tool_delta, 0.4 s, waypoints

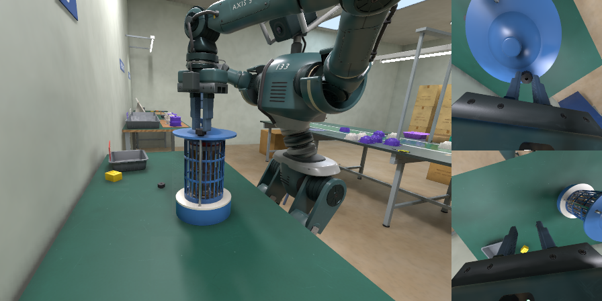R -89 29 802, 0 100 0, 35 0 -94, 40. L -54 64 504, 0 100 0, 81 0 -59, 23. Base. Camera 320, 1 24 97, 100 -4 0

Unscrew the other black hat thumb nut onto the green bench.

R500500500 L500499501500500403477 B500500500
